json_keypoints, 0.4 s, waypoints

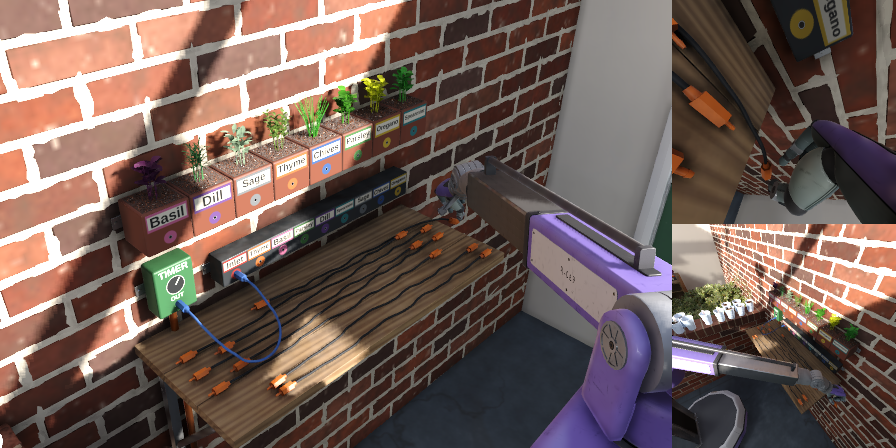R 733 -594 6, -9 -45 -89, 95 -29 6, 7, tips 15 29 122, 16 66 123, 6 37 86, -9 32 79, -19 33 70. Base. Camera -41 696 878, 58 -62 -53, -73 -68 0
{"arm": {"points": [742.9, -540.1, 113.2, 719.7, -590.0, 5.7, 745.7, -598.0, 7.2], "thumb": [15.0, 29.2, 122.1], "index": [15.6, 66.3, 122.8], "middle": [6.4, 36.6, 86.5], "ring": [-8.9, 31.7, 78.5], "little": [-18.5, 32.7, 70.0]}, "base": [0.0, 0.0, 0.000]}

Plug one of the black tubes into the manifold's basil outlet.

{"arm": {"points": [716.1, -546.9, 109.8, 714.9, -592.2, -2.2, 738.9, -603.5, 5.5], "thumb": [15.1, 28.8, 122.1], "index": [15.6, 66.6, 123.1], "ring": [-8.9, 31.7, 78.4], "little": [-18.3, 32.9, 70.4]}, "base": [0.1, 0.0, 0.000]}
